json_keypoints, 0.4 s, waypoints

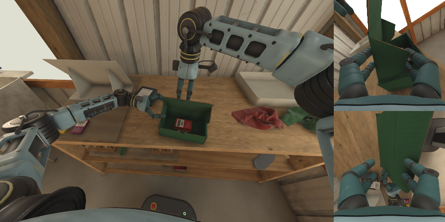R 508 6 1112, 9 0 -100, -100 4 -9, 59, tips 18 -37 131, 19 38 131, -19 37 131, -19 -38 131. L 505 94 990, 1 -98 -18, -86 8 -50, 62, tips 19 38 131, 19 -40 131, -19 -40 131, -19 40 131. Base. Head 10 48. Camera 132 15 1397, 66 12 -74, 17 -98 0
{"right": {"points": [497.6, 6.6, 1231.3, 547.1, 4.9, 1115.1, 468.6, 8.0, 1108.4], "thumb": [18.3, -37.5, 131.0], "index": [18.6, 37.5, 131.1], "middle": [-18.6, 36.9, 131.2], "ring": [-18.6, -37.6, 131.2]}, "left": {"points": [504.4, 212.0, 1011.6, 470.3, 97.3, 970.0, 540.6, 90.6, 1011.0], "thumb": [18.5, 38.1, 130.6], "index": [18.6, -39.7, 131.3], "middle": [-18.6, -40.0, 131.2], "ring": [-18.6, 39.9, 131.3]}, "base": [0.0, 0.0, 0.000], "head": [0.175, 0.837]}

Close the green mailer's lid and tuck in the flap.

{"right": {"points": [473.4, 9.8, 1186.0, 527.5, 7.5, 1071.6, 447.1, 10.7, 1062.1], "thumb": [18.3, -37.7, 131.0], "index": [18.6, 39.5, 131.2], "middle": [-18.6, 38.6, 131.1], "ring": [-18.6, -38.0, 131.2]}, "left": {"points": [504.8, 212.3, 1011.6, 477.2, 96.9, 973.8, 534.5, 91.4, 1007.3], "thumb": [18.5, 31.6, 130.2], "index": [18.6, -27.0, 130.3], "middle": [-18.6, -27.1, 130.3], "ring": [-18.6, 27.4, 130.4]}, "base": [-0.1, 0.0, 0.000]}
